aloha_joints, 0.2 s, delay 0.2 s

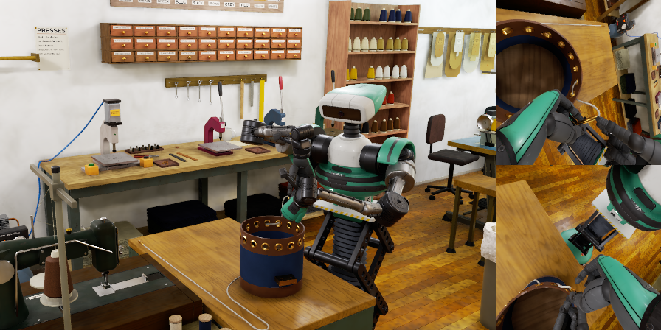R joints 111 18 -86 92 112 -104 -110, 425 -7 1143, 50 1 -86, -86 -12 -50, 8, tips 15 30 124, 15 63 126, 6 43 74, -10 40 66, -21 39 59. L joints 70 21 -47 69 108 -107 53, 445 19 1108, -89 -40 -21, -40 48 78, 0, tips 15 -37 124, 16 -55 126, 7 -45 63, -10 -43 56, -22 -42 51. Torso joints 297. Base. Camera 1899 1003 1708, -75 -61 -25, -64 77 2
[1.229, 0.373, -0.817, 1.202, 1.892, -1.863, 0.925, 0.00, 0.015, -0.037, 0.124, 0.016, -0.055, 0.126, 0.007, -0.045, 0.063, -0.010, -0.043, 0.056, -0.022, -0.042, 0.051, 1.943, 0.320, -1.499, 1.598, 1.959, -1.816, -1.913, 0.08, 0.015, 0.030, 0.124, 0.015, 0.063, 0.126, 0.006, 0.043, 0.074, -0.010, 0.040, 0.066, -0.021, 0.039, 0.059, 0.297, 0.000, 0.000, 0.000]

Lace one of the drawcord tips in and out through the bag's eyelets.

[1.251, 0.371, -0.846, 1.177, 1.907, -1.866, 0.897, 0.00, 0.016, -0.050, 0.120, 0.018, -0.043, 0.121, 0.007, -0.045, 0.063, -0.010, -0.044, 0.055, -0.021, -0.041, 0.051, 1.918, 0.318, -1.519, 1.593, 1.925, -1.799, -1.940, 0.08, 0.015, 0.030, 0.124, 0.015, 0.064, 0.126, 0.006, 0.043, 0.074, -0.010, 0.040, 0.065, -0.021, 0.039, 0.060, 0.296, 0.000, 0.000, 0.000]
